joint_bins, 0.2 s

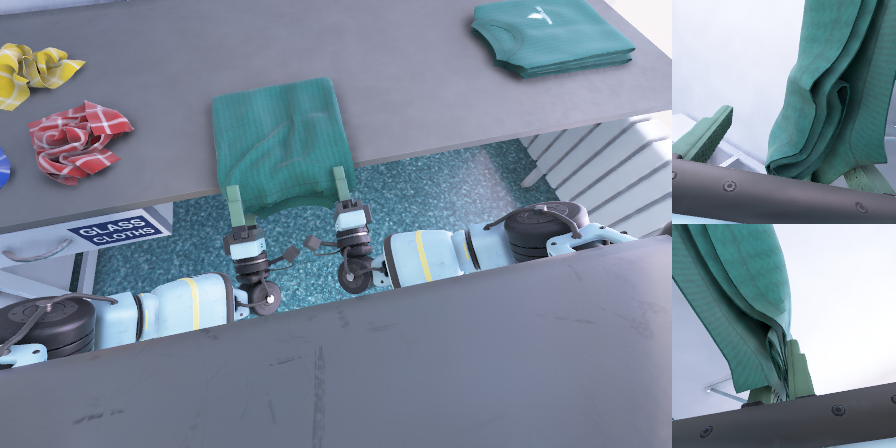R joints 74 20 -106 82 -64 -91 33, 551 -92 751, 96 1 29, -29 -1 96, 9. L joints 74 18 -111 73 -71 -99 40, 540 109 752, 88 -1 47, 47 0 -88, 100. Torso joints 372. Base. Head -12 63. Camera 189 -13 1253, 44 -9 -89, -20 -98 0

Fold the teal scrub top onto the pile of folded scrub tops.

128 128 128 128 128 128 128 14 126 129 128 132 126 126 125 205 128 128 128 128 128 128
